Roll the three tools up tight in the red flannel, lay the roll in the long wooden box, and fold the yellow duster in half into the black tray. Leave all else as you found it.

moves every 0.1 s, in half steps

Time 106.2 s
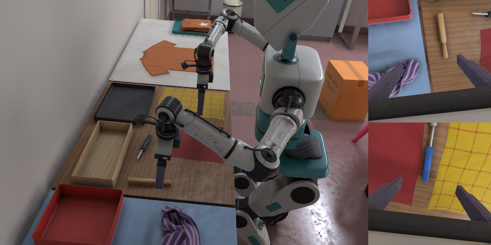C535 R530726594500600500505500600128e558647663 L492709468494599513507487599128e564671439

R500528490500500498460 L458538547489496496460
R500530490500500500460 L446546559489494494460e434510546
R500536492500500500460 L442550566487494494460e429506555
R501540494500500500460 L443548562487494496460
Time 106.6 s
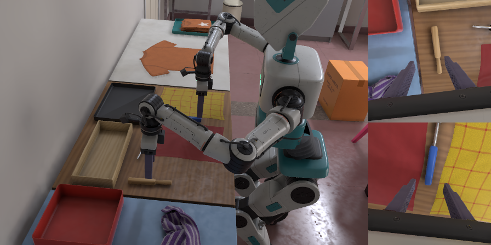C535 R530733592500600500505500600056e556650661 L480719481498600504502496600060e550673449

R499548496500500500471e491520494 L455538550489494496471
R502552498e493516495 L470526532493496497500
R500538500e496514499 L485512515
R500520500500500500462
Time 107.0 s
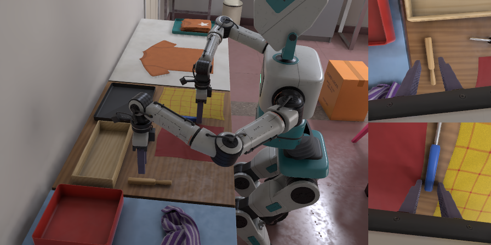C535 R530742592501600500505500600027e554654660 L475724487500600500500500600042e541675458

hold
R500504500
hold
hold
R500482500 L500518502500500500496
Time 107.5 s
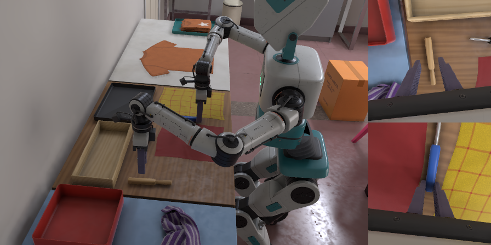C535 R530742592501600500505500600019e554655660 L475724487499600500500500600042e541675457

R500460500500498500500 L500538502
R500446500500486500500 L500554500
R500448500500472500500 L500564500
R496466501500456500500 L500560500
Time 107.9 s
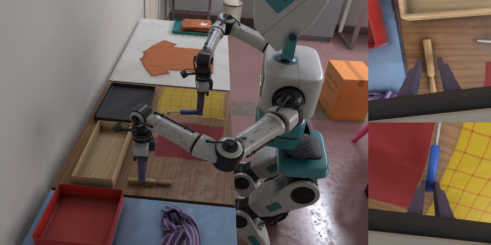C535 R530731592500600500490500599019e556651661 L475737487500600500500500600038e542679457

R496488499500444500500 L500548500
R498500498500440500500e498504498 L500530500
R496500501500440500500 L500516500500500500462
R496500501500440500500 L500506500
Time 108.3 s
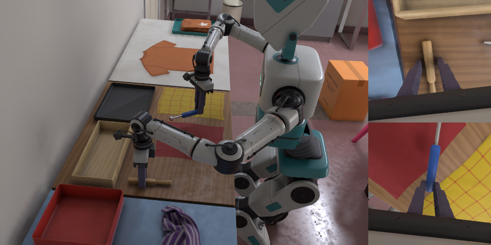C535 R529731592501600500447500585019e555652661 L475742487500600500500500600038e543682457

R496500501500438500500 L500504500
R498500498500438502500
R498498498500440502500e500500500
R498500500500440500500
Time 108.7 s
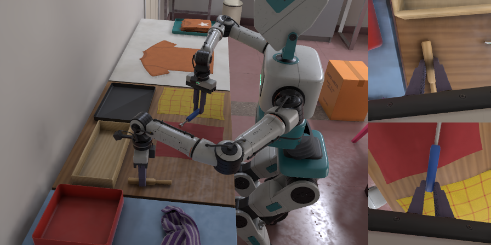C535 R528731592500600500414500552019e555654661 L475743487500600500500500600019e543682457

R496500501500440500500
R496500501500446500500
R498500500500456500500
R498500498500468500500
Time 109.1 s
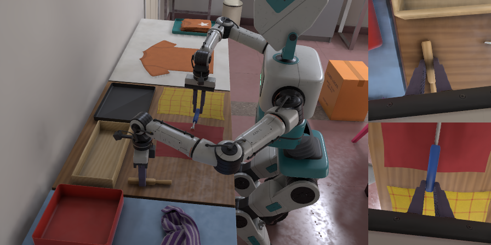C535 R528731592500600500401500517019e555656661 L475743487500600500500500600019e543682457

R498498500500480500500
R500498500500490500500
hold
hold
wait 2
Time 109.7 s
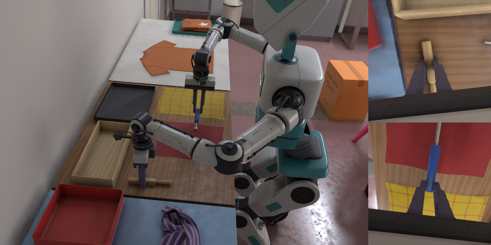C535 R528731592500600500400500510019e554656661 L475743487500600500500500600019e543682457

L500478500
L503454504500502500500
L514444520500514500500
L526448540500528500500
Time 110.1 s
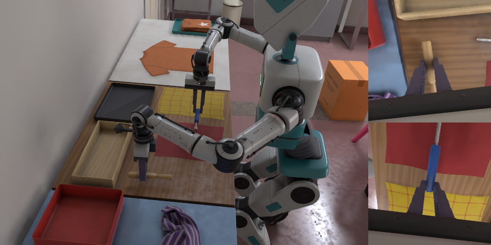C535 R528731592501600501401500510019e554656661 L476735489499600500504500600019e543679456

L541468561500544500500
L550490580500554498500
L556502587500560498500e492500510
L558502588502562498500
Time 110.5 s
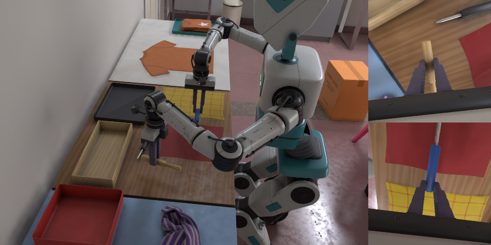C535 R528731592501600501401500510019e554656661 L486731505499600499542501591019e542679457

L558500588502562500500
L558502588502562498500
L558500588500562498500
L558500588500562500500
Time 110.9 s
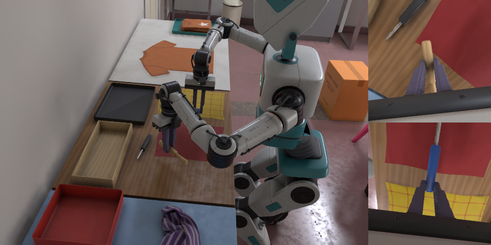C535 R528731592501600501401500510019e554656661 L499731525500600500579500562019e538680463

R500500500 L556500589500562500500
L556502587502562498500e471500549
L556500587502560498500e470486553
L555500583502558500500e472482554
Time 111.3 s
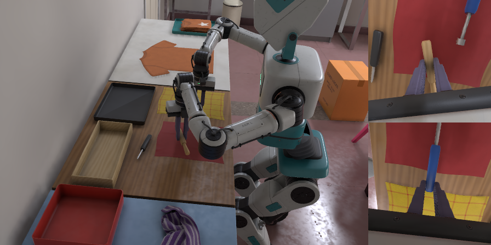C535 R528731592501600501401500510019e554656661 L509732542500600500597500524019e531680474

L544508569500548500500e477490549
Re502492502 L532520551500536500500
L520538529502520500500
L511552512502508498500
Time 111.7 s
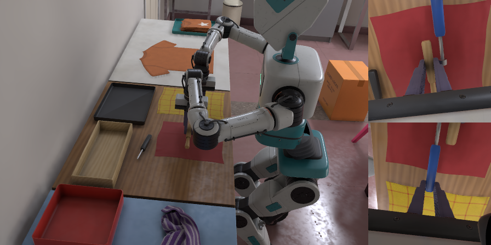C535 R528731592501600501400501508019e554655661 L518736556499600500600501491019e528680482

L504546501
L502528500500500500510
L502514498500498502506
L502508498
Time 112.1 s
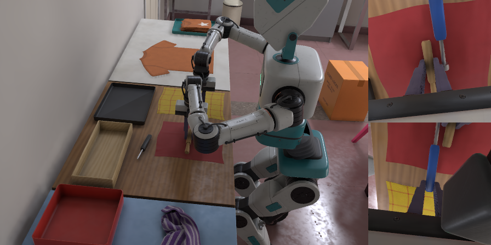C535 R528731592501600502400501508019e554655660 L518742556500600500599500490019e528683482

hold
hold
hold
hold
hold
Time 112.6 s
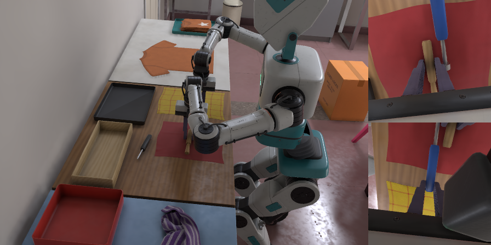C535 R528731592501600502400501508019e554655660 L518742556499600501599501490024e528683482

L502486498
L500466498
L491440498500500500500
R497500496 L478426492500502500505
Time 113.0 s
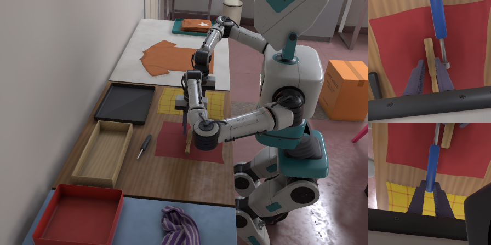C535 R528731592500600500400500509019e555655661 L517733556499600500599501489025e528680482

R497502482 L450442483500504498500
R497500462 L422470475500506498509
R494502438 L409486471500508500500
R491506422 L407490471500508502503
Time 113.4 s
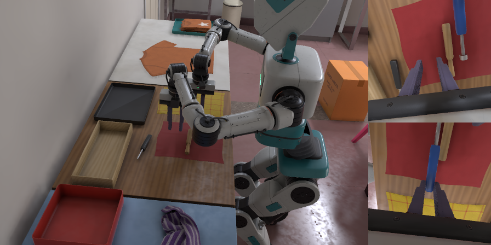C535 R527731584501600501401501510019e551655654 L503727551501600500599499485034e527676482

R494522436 L407490471500508502500
R497540462 L407490471500508502504
R497546484 L409492473500508502500e493478518
R497540494e497514496 L415492474500508502500e492480524
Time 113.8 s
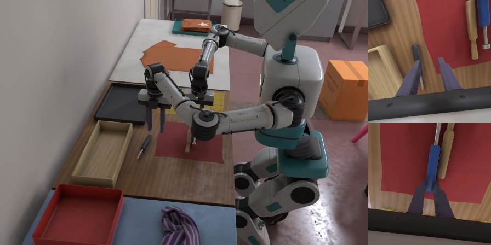C535 R526739574501600501401501510019e548660644 L481725544501600501597499477041e526673485

R496526501 L435494480499506504500
R494512501500500502510 L457496488499504504500
R496504501500500500506 L478498494
R498502500
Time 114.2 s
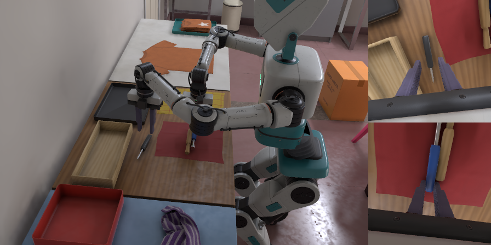C535 R525742574500600501401500510019e547661644 L473724542500600500597500475041e525671489

hold
hold
hold
hold
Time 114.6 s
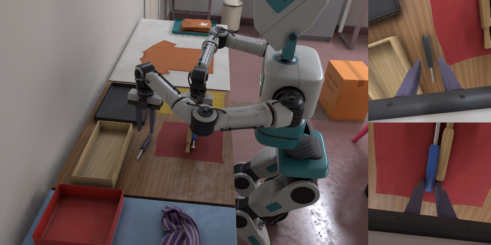C535 R525742574500600501401500510025e547661644 L473724542500600500597500475041e525671489

hold
hold
hold
R502500500
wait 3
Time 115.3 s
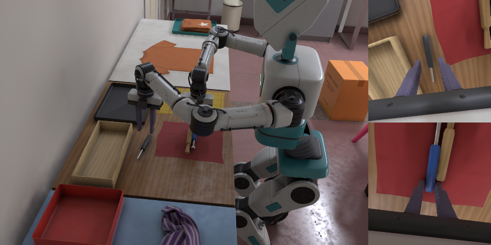C535 R525742574500600501401500510025e547661644 L473724542500600500597500475041e525671489

R500480500 L498518502500500500497
R498458500 L499536504500498500500
R493438504500508500500 L499556506500496500500
R487434505500518500500 L498564509500496500500
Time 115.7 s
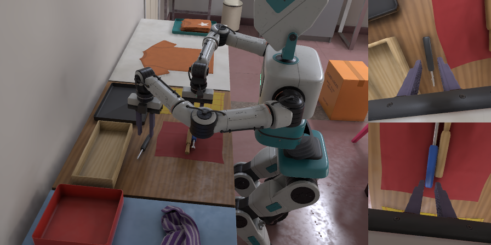C535 R525734574500600500401500512025e548657645 L473731542500600500597500476038e525674489

R473456509500532500500 L499560506
R462486514500546500500e502488498 L500548502
R456500515500554500500e502492498 L500532500
R454502515500558500500 L498516500500500500462
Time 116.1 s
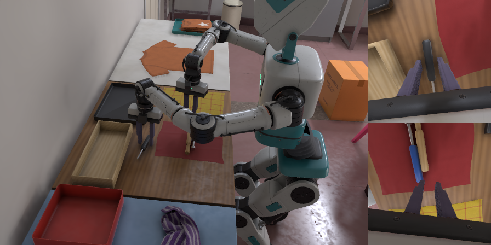C535 R517728577500600500410500543025e549654644 L473742543500600500597500477038e525680490

R452500517500558500500 L500506500
R452500517500558500500
R454502517500558500500 L500504500
R454502517500556502500
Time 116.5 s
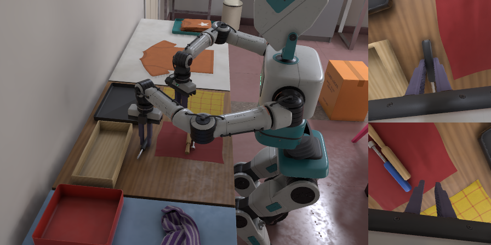C535 R508728580501600500433501574025e548655643 L472742543500600500597500477019e525680490

R452502516500556502500e497498484
R452500516500556500500e496498480
R452498516500556500500e496502480
R456502515500556502500e497504482
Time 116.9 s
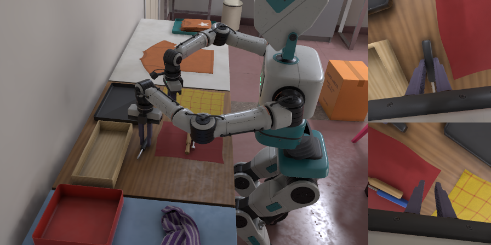C535 R496728584501600500476501597025e547656639 L472742543500600500597500477019e525680490

R460502514500548502500
R467500510500538500500
R477500509500528500500
R487502505500518502500
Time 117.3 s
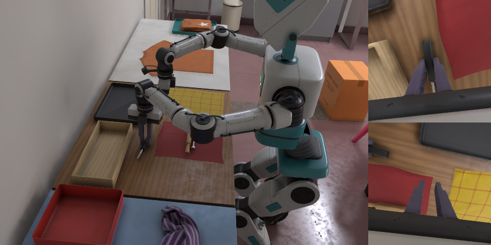C535 R489729586501600499506501600025e546657635 L472742543500600500597500477019e525680490

R493502504
hold
R498500500500500500500
hold
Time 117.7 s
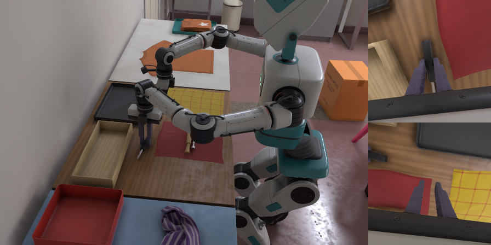C535 R488729587500600500510500599025e546657635 L472742543500600500597500477019e525680490

hold
L500484500
L504464501
L522444508500498500500
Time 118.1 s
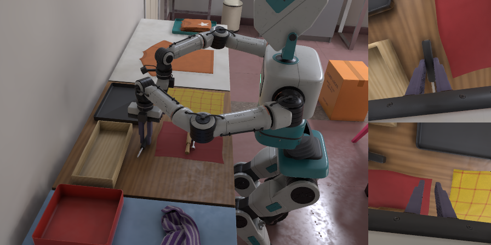C535 R488729587500600500510500600025e546657634 L473739543500600500597500477019e525678490

L545442513500496500500e504474479
L569462521500494500500e507484472
L587486526500494498500
L596498530502494498500
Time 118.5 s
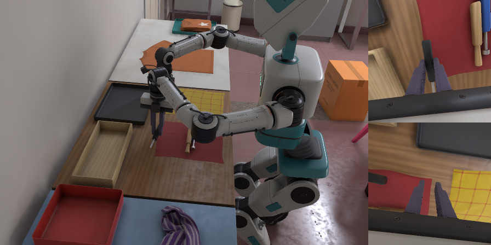C535 R488729587500600499510501600025e546657634 L487730548499600500598501481019e526676485

L598498530502492498500
L597498528500492498500
L598498530499494496500
L596498530499494496500e497500507
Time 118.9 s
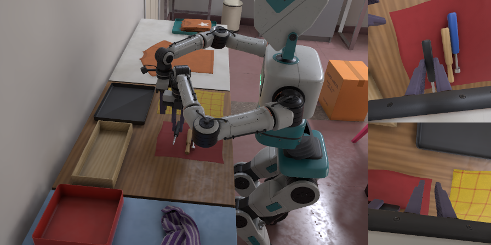C535 R488729587500600499510501600025e546657634 L508730554499600500599501486019e527678483

L587504528500494498500
L561522519500496498500
L531538510
L509534504502498498500
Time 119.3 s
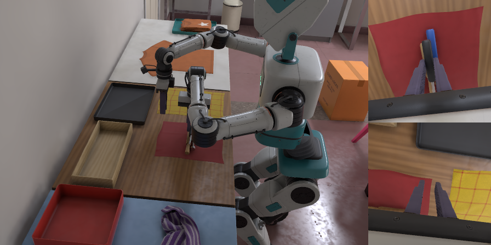C535 R488729587500600499510501600025e546657634 L521734559500600500599500490019e527680485

L502520502502498500510
L500510500500500500506
hold
L500502500
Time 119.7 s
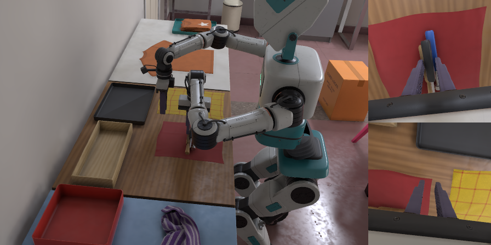C535 R488729587500600500510500600025e546657634 L521737559500600500599500490025e527681485

hold
hold
hold
hold
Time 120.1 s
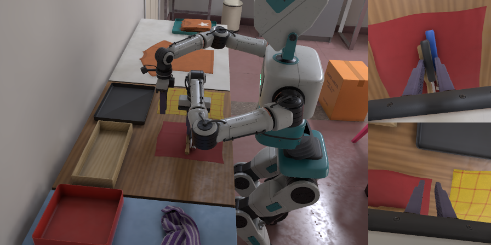C535 R488729587500600500510500600025e546657634 L521737559500600500599500490025e527681485

hold
hold
hold
hold
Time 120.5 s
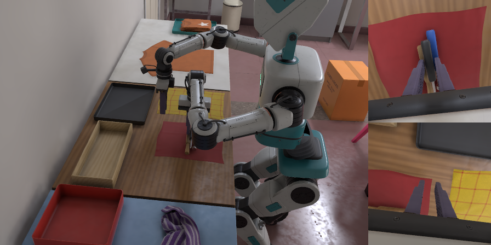C535 R488729587500600500510500600025e546657634 L521737559500600500599500490025e527681485

hold
hold
hold
hold
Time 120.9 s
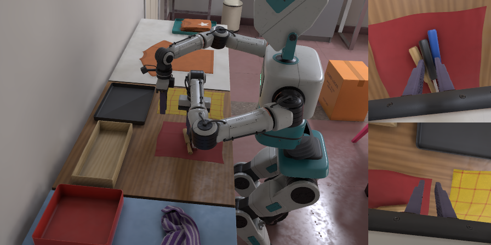C535 R488729587500600500510500600025e546657634 L521737559500600500599500490025e527681485

hold
hold
hold
hold
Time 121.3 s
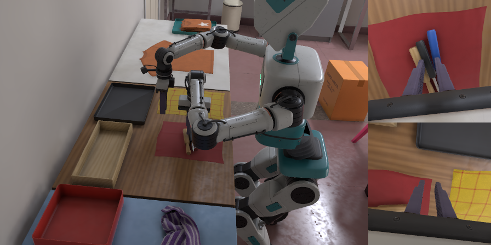C535 R488729587500600500510500600025e546657634 L521737559500600500599500490025e527681485

hold
hold
hold
R500500490 L500478500
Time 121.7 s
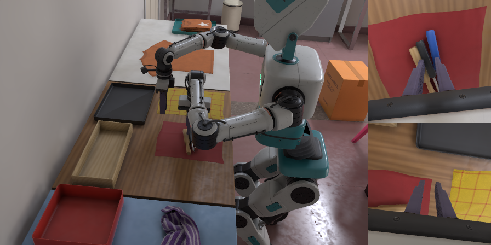C535 R488729587500600500510500600025e546657634 L521737559500600500599500490025e527681485

R498500482 L495458497500496500500
L481458487500480500500
R499500496 L469470478500462500500e504472479
L457484468500450500500e508464468
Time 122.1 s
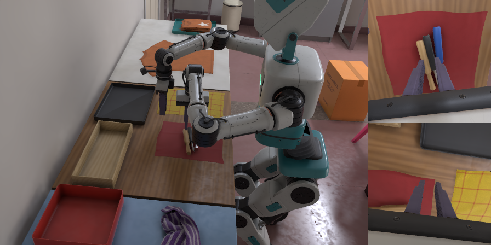C535 R488729584500600500510500600025e546658632 L517729556500600500600500505025e527677483

L450494463500442500500
L448500461500438500500
L448500461500438500500
L448502461500440500500
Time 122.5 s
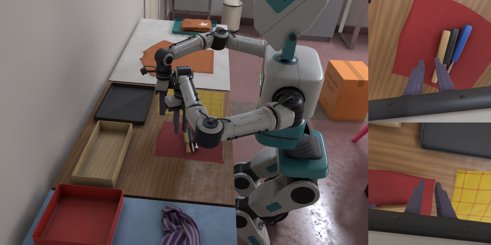C535 R488729584500600500510500600025e546658632 L506728548500600501587499549025e529674477

L445502460498440500500
L446500462498440500500
L448500461500438502500
L448500461500438502500e506490487
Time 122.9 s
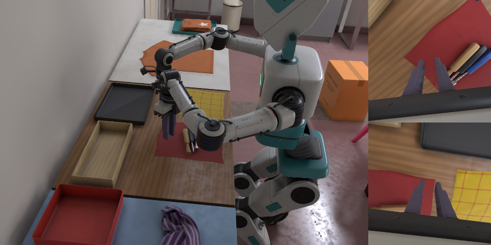C535 R488729584500600499510501600025e546658632 L495729539500600500556500583025e531674474

L450500461500442500500e503490493
L455500466500448500500
L462502473498456502500
L472502481498468502500
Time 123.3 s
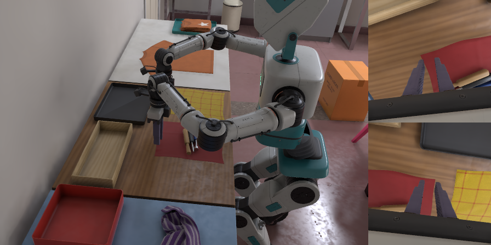C535 R488729584500600500510500600025e546658632 L485729531500600500519500598025e531673473

L484500489500482500500
L493498495500492500500
L498500498
hold
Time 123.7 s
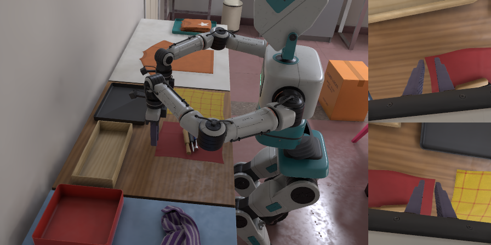C535 R488729584500600500510500600025e546658632 L483729530500600500510500599025e531673473

hold
R506500499500492500500 L507500503500508500500
R514500497500482500500 L515500505500516500505
R523498493500470500500 L526498507500528500500
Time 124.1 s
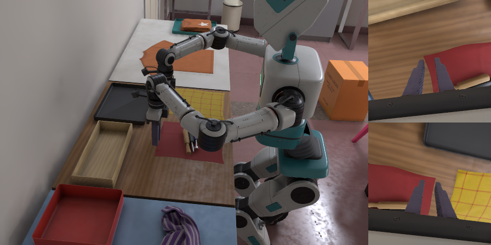C535 R490729584500600500500500600025e546657633 L485729531500600500519500598025e531673473

R533500491500458500500e504488520 L534498510500540500509
R543500490500448500500 L542498514500550500500
R549500488500442500503 L548498517500556500505
R549500488500438500500 L550498517500560500500
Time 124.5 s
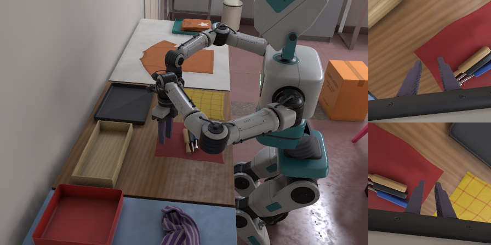C535 R500729581500600500461500592025e547655639 L494728534499600500555500584039e532674470

R549500488502438498500 L552498516500560498504
R549500488502438498500e505494513 L552498516500560498500e505496495
R548500486500438500500e505492515 L550498517500560500505e503494493
R549500488500440500500e505494515 L550498515500560500500
